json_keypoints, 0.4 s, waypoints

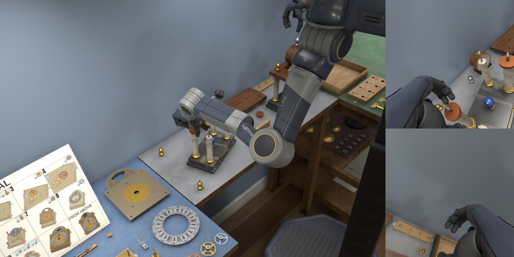R 416 -364 1133, 0 0 -100, 93 -36 0, 42, tips 14 18 124, 24 75 125, 6 75 125, -10 40 66, -22 39 59. L 483 265 991, -6 -12 -99, -89 45 0, 42, tips 15 -18 125, 24 -76 126, 6 -76 125, -10 -40 64, -21 -38 58. Base. Camera -210 1108 1889, 49 -60 -63, -80 -59 -7
{"right": {"points": [416.0, -363.7, 1253.1, 386.8, -352.5, 1133.1, 445.0, -374.6, 1133.0], "thumb": [14.4, 17.8, 124.5], "index": [24.1, 75.0, 125.3], "middle": [6.2, 75.2, 125.1], "ring": [-9.6, 40.4, 65.9], "little": [-21.7, 39.3, 59.1]}, "left": {"points": [490.6, 280.1, 1109.6, 455.4, 279.5, 990.7, 511.0, 251.2, 990.8], "thumb": [14.9, -18.1, 124.5], "index": [24.2, -75.5, 125.8], "middle": [6.2, -75.6, 125.5], "ring": [-9.9, -39.8, 63.5], "little": [-21.2, -38.4, 57.6]}, "base": [0.0, 0.0, 0.000]}

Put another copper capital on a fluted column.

{"right": {"points": [416.0, -363.8, 1253.1, 386.9, -352.5, 1133.1, 445.0, -374.6, 1133.1], "thumb": [14.5, 17.7, 124.5], "index": [24.1, 75.1, 125.3], "ring": [-9.7, 40.6, 65.4], "little": [-21.6, 39.3, 59.2]}, "left": {"points": [490.5, 264.4, 1136.9, 455.3, 266.2, 1018.0, 510.3, 235.8, 1017.9], "thumb": [15.0, -18.2, 124.5], "index": [24.1, -76.4, 125.8], "ring": [-9.9, -40.6, 65.7], "little": [-21.5, -38.7, 59.9]}, "base": [0.0, 0.1, 0.000]}
